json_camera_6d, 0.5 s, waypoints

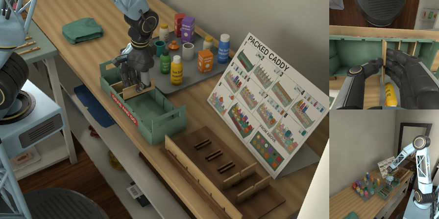R -97 -87 1402, -9 70 71, -54 -63 55, 0, tips 0 -12 175, 30 9 178, 0 10 178, -30 10 178. Base. Camera 1778, 0 -75 -67
{"arm": {"position": [-0.097, -0.087, 1.402], "rotation": [-0.835, 0.333, -0.438, -0.543, -0.631, 0.555], "gripper": 0.000, "thumb": [0.000, -0.012, 0.175], "index": [0.030, 0.009, 0.178], "middle": [0.000, 0.010, 0.178], "ring": [-0.030, 0.010, 0.178]}, "base": [0.000, 0.000, 0.000]}

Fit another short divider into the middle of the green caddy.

{"arm": {"position": [-0.095, -0.083, 1.405], "rotation": [-0.834, 0.330, -0.442, -0.541, -0.647, 0.537], "gripper": 0.000, "thumb": [0.000, 0.010, 0.163], "index": [0.030, -0.003, 0.173], "middle": [0.000, -0.004, 0.172], "ring": [-0.030, -0.002, 0.172]}, "base": [0.000, 0.000, 0.000]}
